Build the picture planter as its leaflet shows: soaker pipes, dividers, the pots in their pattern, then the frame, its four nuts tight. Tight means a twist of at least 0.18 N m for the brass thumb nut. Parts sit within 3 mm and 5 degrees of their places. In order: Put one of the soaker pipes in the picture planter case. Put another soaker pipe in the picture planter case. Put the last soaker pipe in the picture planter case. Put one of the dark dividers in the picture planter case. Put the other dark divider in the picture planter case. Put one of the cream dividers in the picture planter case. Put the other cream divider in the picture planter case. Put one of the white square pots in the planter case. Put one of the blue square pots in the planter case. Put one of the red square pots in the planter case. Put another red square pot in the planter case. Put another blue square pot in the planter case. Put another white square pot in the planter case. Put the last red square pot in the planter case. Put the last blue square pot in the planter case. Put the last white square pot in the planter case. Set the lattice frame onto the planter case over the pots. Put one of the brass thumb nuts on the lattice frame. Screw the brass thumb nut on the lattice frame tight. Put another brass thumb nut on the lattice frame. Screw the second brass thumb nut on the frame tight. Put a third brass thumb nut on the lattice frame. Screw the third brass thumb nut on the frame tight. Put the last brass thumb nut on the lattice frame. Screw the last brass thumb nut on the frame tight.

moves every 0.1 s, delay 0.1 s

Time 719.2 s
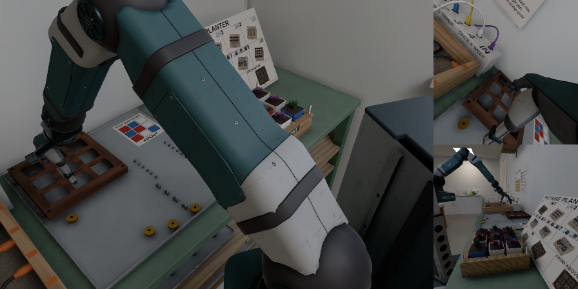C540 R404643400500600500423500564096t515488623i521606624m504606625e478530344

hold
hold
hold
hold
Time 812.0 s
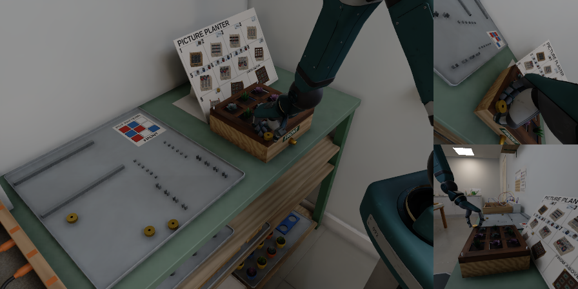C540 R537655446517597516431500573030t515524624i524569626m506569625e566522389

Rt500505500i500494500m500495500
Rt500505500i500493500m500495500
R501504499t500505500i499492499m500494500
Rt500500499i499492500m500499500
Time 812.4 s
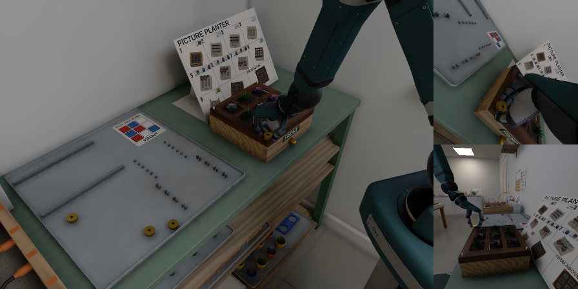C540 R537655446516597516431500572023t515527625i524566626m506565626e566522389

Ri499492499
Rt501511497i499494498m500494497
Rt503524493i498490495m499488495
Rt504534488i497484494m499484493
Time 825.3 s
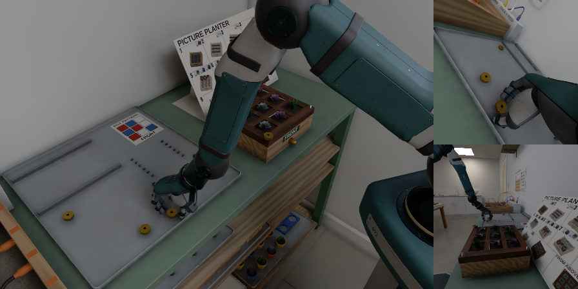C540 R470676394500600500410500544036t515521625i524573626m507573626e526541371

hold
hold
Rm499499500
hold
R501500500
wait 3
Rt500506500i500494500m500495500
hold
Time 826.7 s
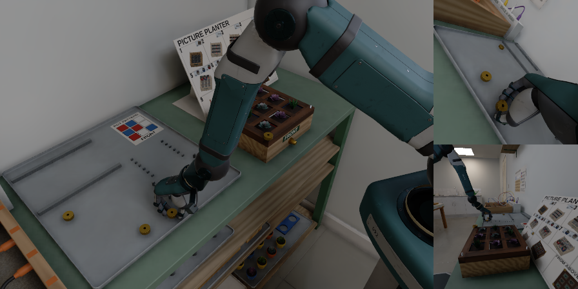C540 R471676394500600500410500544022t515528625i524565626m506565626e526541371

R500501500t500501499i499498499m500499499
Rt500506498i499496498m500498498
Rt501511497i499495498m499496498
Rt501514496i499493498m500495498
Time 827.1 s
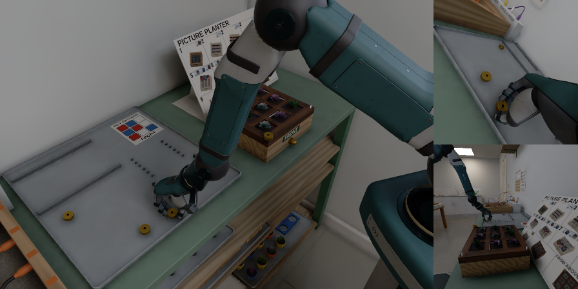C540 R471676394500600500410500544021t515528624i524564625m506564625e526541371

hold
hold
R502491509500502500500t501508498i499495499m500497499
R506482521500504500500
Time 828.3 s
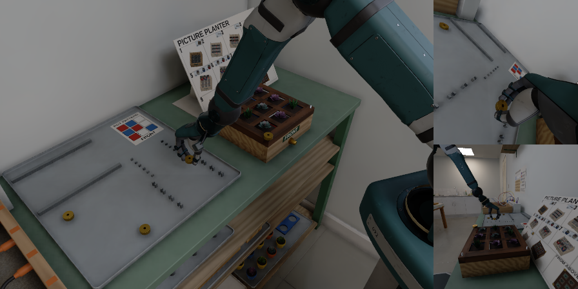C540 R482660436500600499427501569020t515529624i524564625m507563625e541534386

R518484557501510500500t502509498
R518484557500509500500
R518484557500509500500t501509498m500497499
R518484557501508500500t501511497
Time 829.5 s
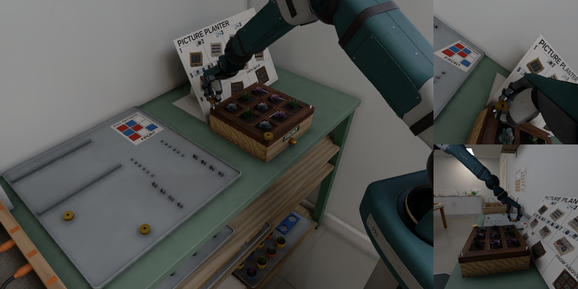C540 R497650486500600500448500585020t516529624i525564625m506563625e552545403

hold
Rm500497499
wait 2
R501503500
R502507500
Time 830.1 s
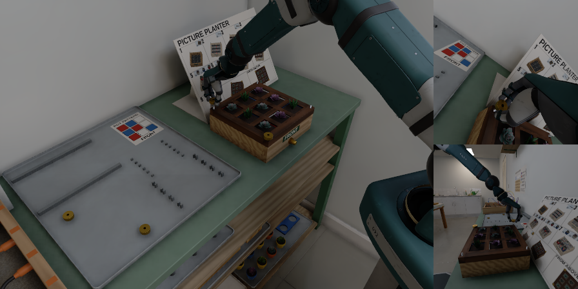C540 R497650486500600500448500585020t516529624i525564626m506563625e552545403

R501509500
R500508500
R500505500
hold
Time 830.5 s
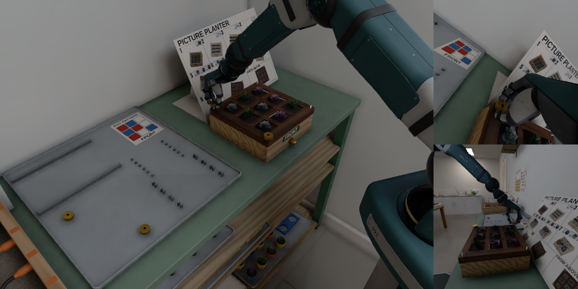C540 R497654486500600500448500585020t516529624i525564626m506563625e552547404

hold
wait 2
Rt500506499i499495499m500498500
Rt500502500i500498500m500499500
Rt500499500i500501500m500501500
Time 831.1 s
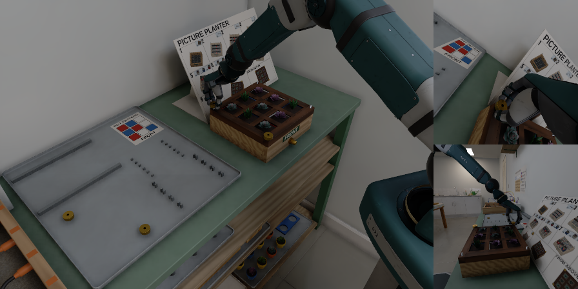C540 R497654486500600500448500585020t516529625i525564626m506563626e552547404

Rt500497500i500503500m500503500
Rt500496500i500505500m500505500
hold
hold
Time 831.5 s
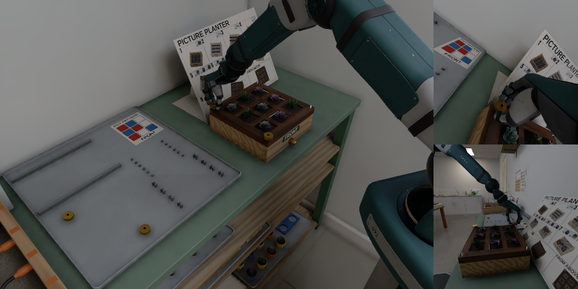C540 R498654486500600500448500585027t516525625i525568626m506567626e552547404

hold
Rt499500500i499500500m500501500
Ri499500499
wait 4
R494502496500498499500
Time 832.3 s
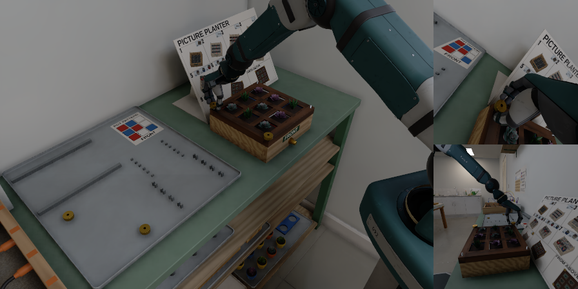C540 R498654486500600500448500585030t515524625i524569625m506569626e552547404

R489504491501496499500
R489503483501496499500
R494501480500497500500
R506499494500500500500
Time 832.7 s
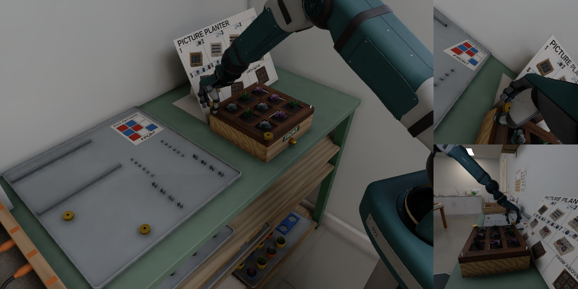C540 R494655481501600501444500583031t515524625i524569625m507571626e550546402

R518500511500503500500m500498499
R529500516500505500500
R532501514499506500500m498492497
R513500517i499494500m499493498
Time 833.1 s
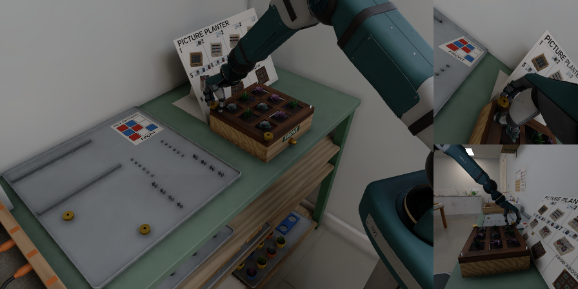C540 R502655485501600501448500586035t515524625i525577626m507570625e554545404

R489500520500500500500i498490499m500498500
R478501510500497500500m500501501
R480501495500496500500i500499500
R480498490500496500500i500501500
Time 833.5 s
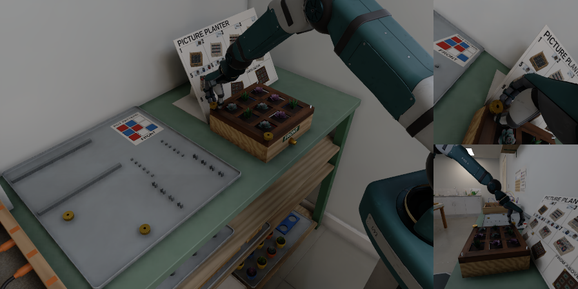C540 R497655489502600500447501585031t510522625i523568625m506569625e551550405

R478499491500496500500t505503500
R488500483t507506499
R505500474t505508499
R518498486501501501500t501502499
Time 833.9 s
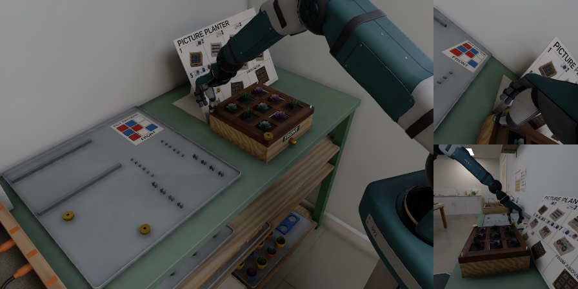C540 R492655483502600500443501582030t516524625i524569625m506569625e549550404

R523499506501504500500t499500500
R529501516499506500500
R532501515499506500500m499492498
R514500517m500493498
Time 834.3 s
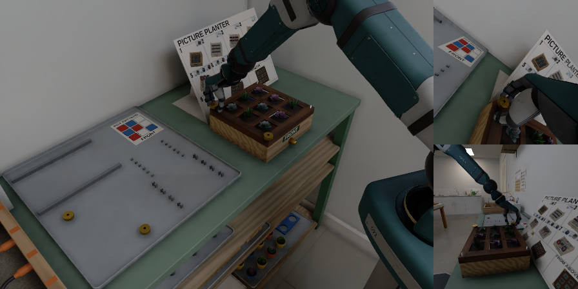C540 R502655485501600501449500586034t516525624i525577626m506570626e554545404

R490501521500500499500i498491499m500498499
R477501510500497499500m500501500
R479501494500496500500i500499500
R480498489500496500500i501501500
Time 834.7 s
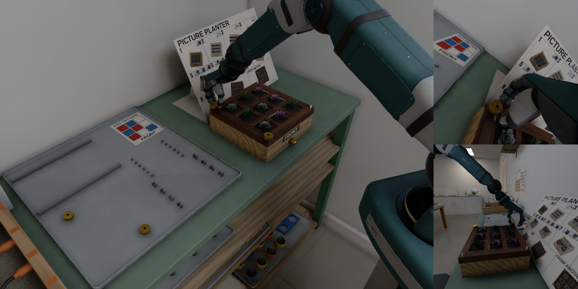C540 R497655490502600500447501585031t511523624i523568625m506569625e552550406

R478499491500497500500t505503500
R488500484500498501500t506505500
R505500474501499501500t504507499
R518498486501501500500t501502500
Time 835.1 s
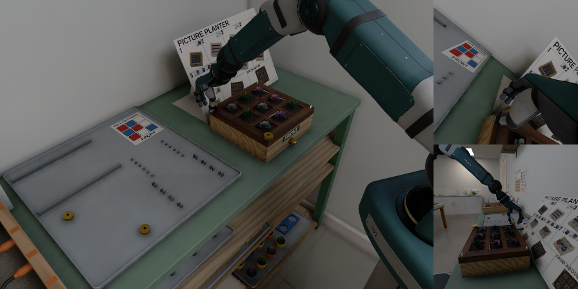C540 R492655483501600500444500583031t516524625i524569625m506569625e549550404

R523499507500504500500t499500500
R529502516499506500500
R532501514499506500500m499492498
R514500517m499493499
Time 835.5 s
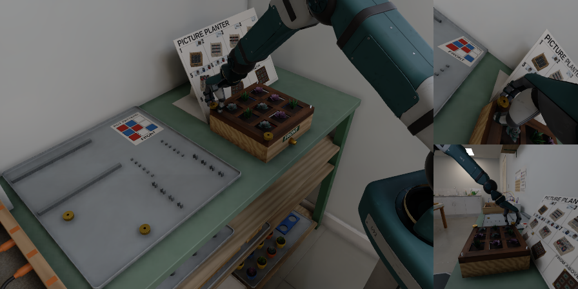C540 R501655485501600501448500585035t515525624i526577626m507572626e552545403

R490500521500500499500i497490499m500498500
R477501510500497499500i499495499
R478500494500496500500i500499500m500501500
R479498489501496500500m500501500
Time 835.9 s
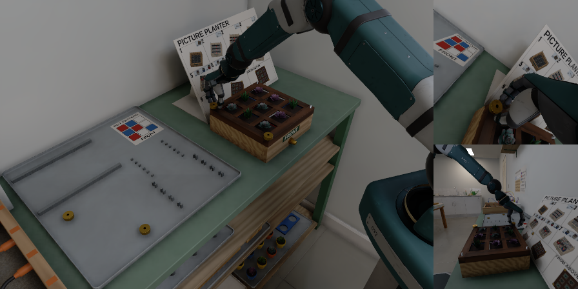C540 R497655489502600500447501585031t511522625i524568625m506568625e551550405

R478499491501497500500t505503500
R489500483500497500500t506506499i500501500
R505500474t504508499
R518498486500502501500t501502500
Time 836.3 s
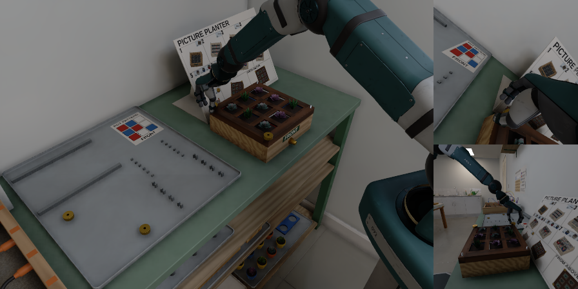C540 R492655483502600501443500582030t516524624i524569625m506569625e549549403

R522499507500504500500t499500500
R529502517499505500500t499499500
R532502515499506500500m498492498
R514500517m499493498
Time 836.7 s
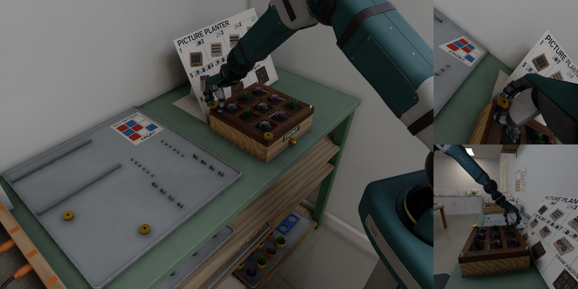C540 R502655485501600501448500586034t515525624i525577626m506570625e554545404

R490500521500500500500i498491499m500498500
R478501510500497499500m500501500
R479501494500496500500i500499500
R479498489501496500500m500501500
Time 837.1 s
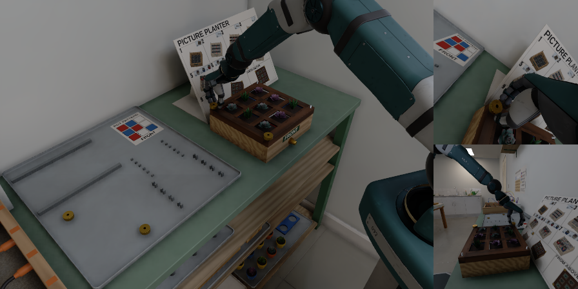C540 R497655489502600500447501585032t511522624i524568625m506569625e551550405

R478498491501497501500
R488500483500498500500t506506500
R505500474500499500500t504508499
R518498486500501500500t501502500
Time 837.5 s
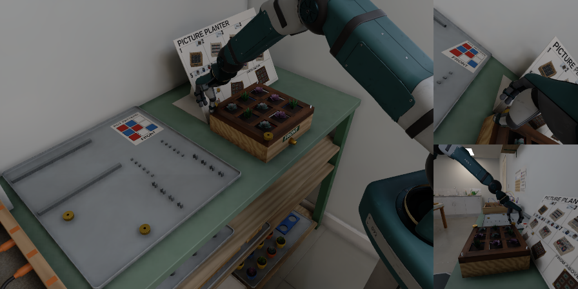C540 R492655483501600500443500582030t516524624i524569625m506569625e549549403

R523499507500504500500t499500500
R529501516500505500500
R532501514499506500500m499492498
R514500517m499493498
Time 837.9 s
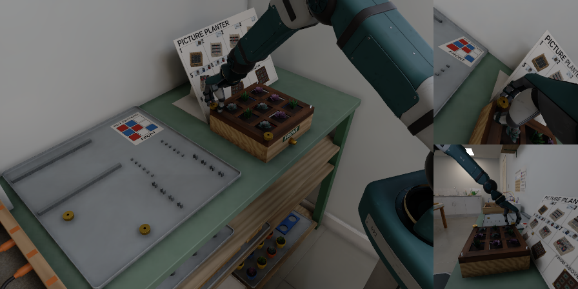C540 R500655485501600501447499585034t515525624i526577626m506572626e552545403

R490501521500500499500i498490499m500498500
R478501510500497499500i499495499m500501500
R479501494500496500500i500499500m500502501
R479498490501496501500t501500500i500501500
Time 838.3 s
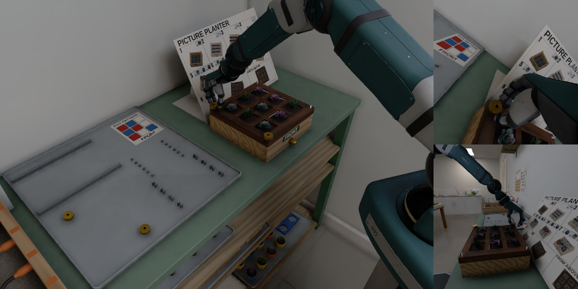C540 R497655489502600500446501584031t511522624i524568625m506569625e551550405

R478499493501497501500
R490500494t506506500
R508500491500501500500t504509499
R517499495t501504499
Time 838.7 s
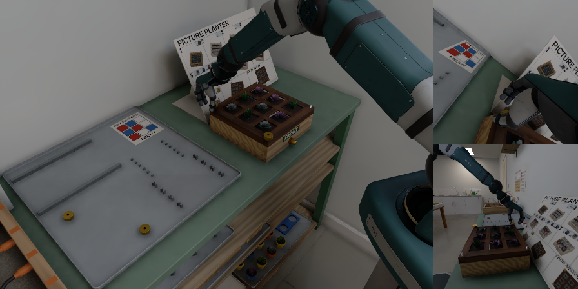C540 R493655485501600501445500583030t516524625i524569625m506570625e550549404

R514499501500502500500t499500500
R507501504
hold
hold
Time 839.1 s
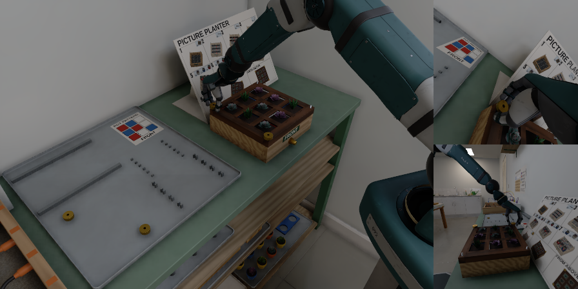C540 R497655486501600501446500584030t515524624i524569625m506570625e551548404

R500499500
R499500500
R495499497500499500500
R491499493500498500500
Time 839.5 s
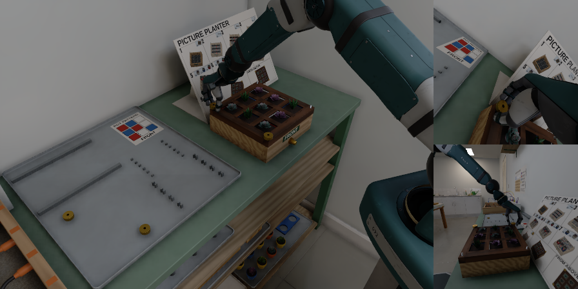C540 R496655486501600501446500584030t515524625i524569625m506570625e551548404

R491499486500498500500
R495500482500498500500
R507500494500501500500
R518500510500504500500m500498499
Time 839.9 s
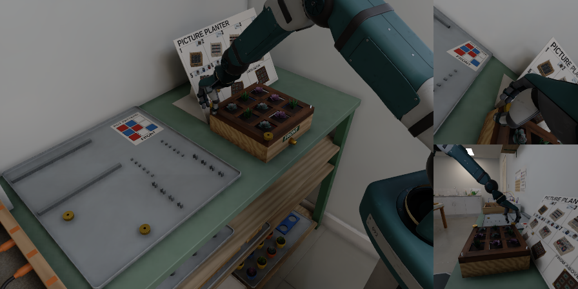C540 R494655480501600501443500583031t515524625i524569625m506572626e550546402

R529500516500505500500
R532501514499505500500m499492498
R513500517m500493498
R489500520500500500500i498491499m500499500
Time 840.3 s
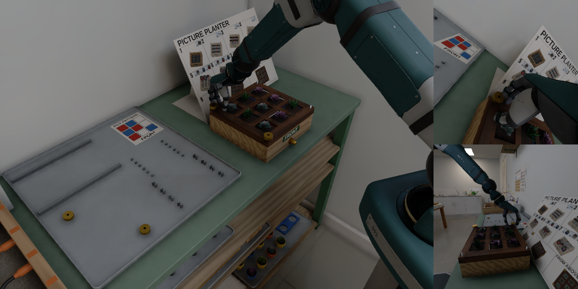C540 R504655486501600501449500586032t515524625i525574626m506569625e554545404

R478500510500498500500i499497500
R479501495500497500500m500502501
R479499490500496500500i500501500
R478499491501496500500t506503500
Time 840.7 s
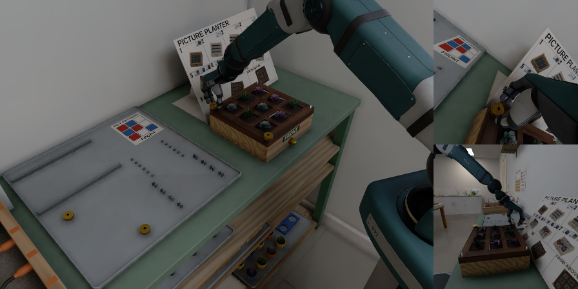C540 R495655488502600500446501584035t510519625i523569626m506569625e550551405

R488500483501497500500
R505500474t505509499
R518498486500502500500t501503499
R523499506500504500500t499500500
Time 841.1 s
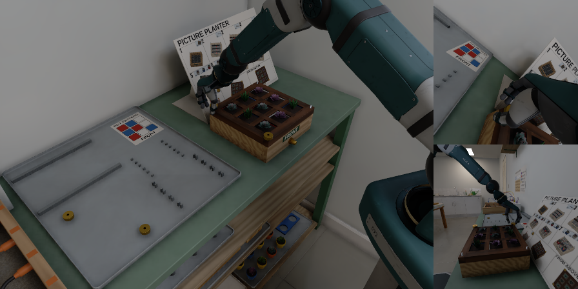C540 R494655481501600501443500582030t516525624i523569625m506570626e549547402

R529501516499506500500
R532501514499506500500m499492498
R514500517i499495499m499493498
R489500521500500500500i499491499m500498500
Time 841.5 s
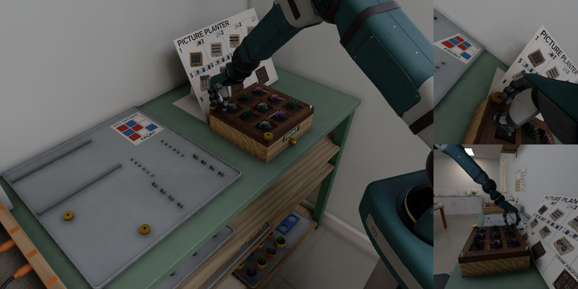C540 R504655486501600501449500586033t515524625i524574626m506569625e554545404

R477501511500497499500i500497500m500501500
R479501495500496500500
R480498489501496500500i500501500
R478499490501497501500t506503500
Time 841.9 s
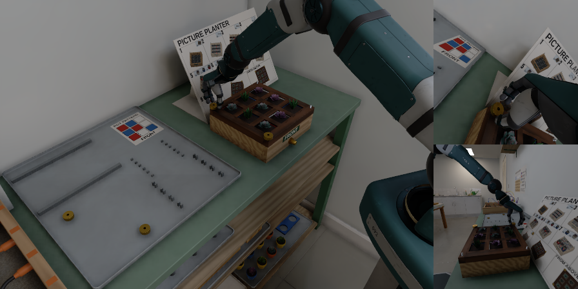C540 R496655488502600500446501584033t510521625i524569626m506569625e551550405

R488500483500497500500t507506499
R505500474t505509499
R518498486500501500500t501503499
R523499507500504501500t499500500
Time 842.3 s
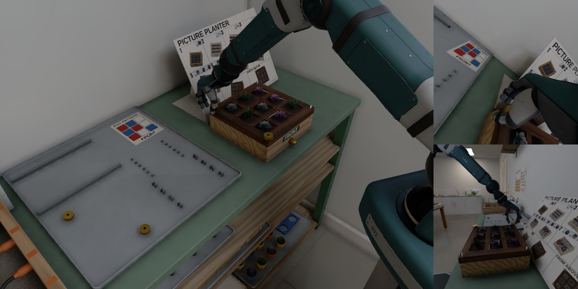C540 R495654481501600501444500583031t517526624i524569625m507573626e550545402

R529501516500506500500
R532501514499506500500m498492498
R514500517i499495499m499493498
R489500521500500500500i499491499m500498500
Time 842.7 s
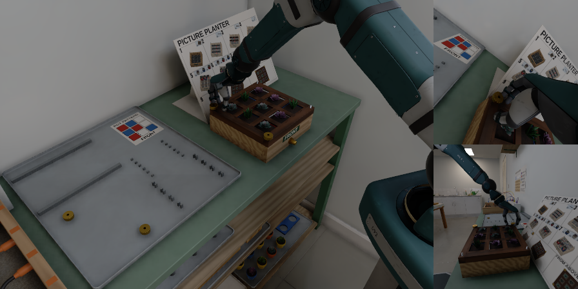C540 R504655486501600501449500586032t516525624i524574626m506569625e554545404

R477501511500497500500m500501500
R479501494500496500500i500499500m500502501
R479498489500496500500i500501500
R478499491500496500500
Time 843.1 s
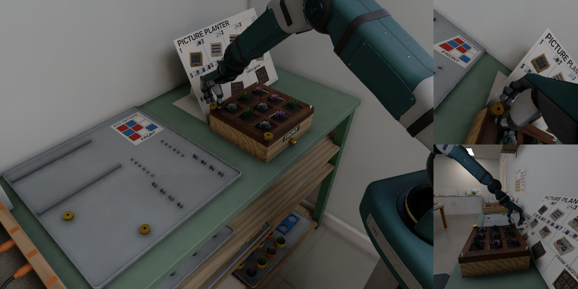C540 R496655488502600500446501584033t510521624i524568625m506569625e551550405

R488500483t506506500
R505500474501499501500t505509499
R518498486501501501500t502503500
R523499507500504500500t499500500
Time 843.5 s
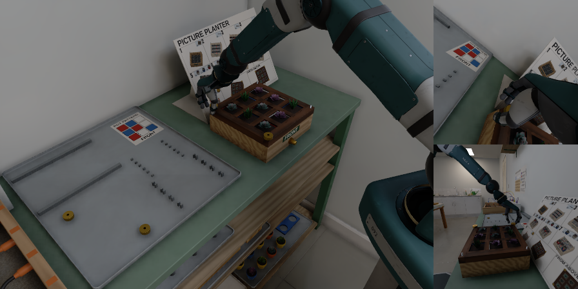C540 R494655481501600501443499582030t516525624i524569625m506571626e549547402

R529501516499506500500
R532501515499506500500m499492498
R515500518m500493498
R491501521500500499500i498491499m500498499
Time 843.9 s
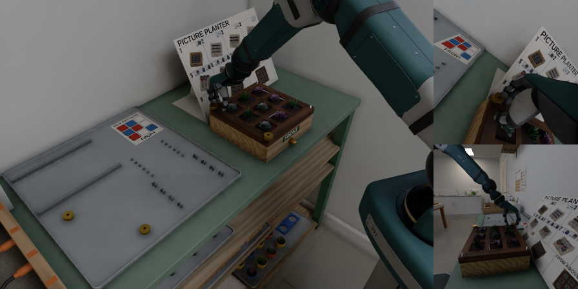C540 R503654486501600501449500586033t515525624i525575626m506569625e554545404

R478501511500497499500
R478500495500496500500i500499500m500502501
R479498489500496501500
R478499490500497501500t506502500
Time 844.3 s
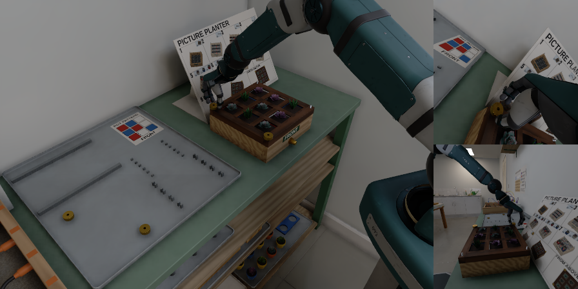C540 R496655489502600501446500584033t508521624i524568625m506569625e551550405

R488500482500497500500t508506500
R504500474t507509499
R518498487500501501500t502504500
R523499507500504501500t499500500
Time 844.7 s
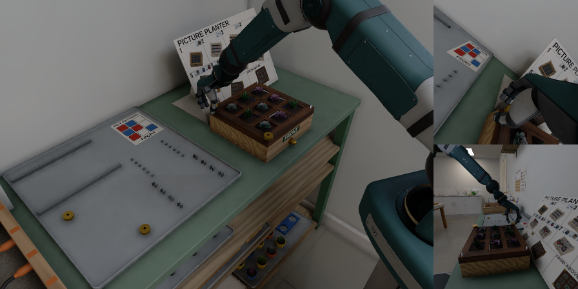C540 R495654481501600501444500583030t517525624i524569625m507573626e550545402

R529501516500506500500m499497499
R533501516499506500500m498492498
R515500518m499493498
R491500521500500500500i498491499m500498499
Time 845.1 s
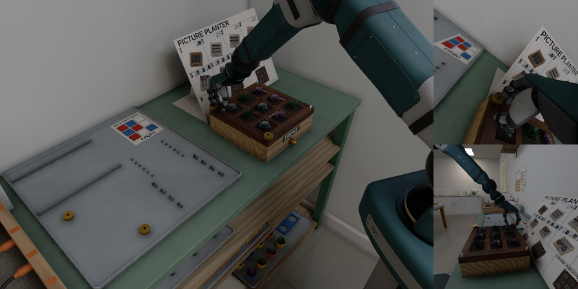C540 R503655486501600501449500586032t515525624i525574626m506569625e554545404

R478501510500497499500m500501500
R478501494500496500500i500499500
R479498489500496500500i500501500
R478498491500497501500
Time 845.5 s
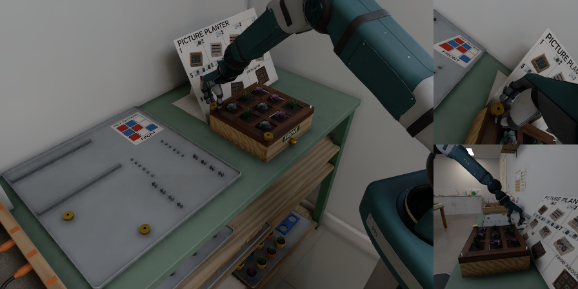C540 R496655488502600500446500584033t509521624i524568625m506569625e551550405

R488500483500497500500t506506499
R505501474t505509499
R518499486501501501500t502503500
R523499507500504501500t499500500
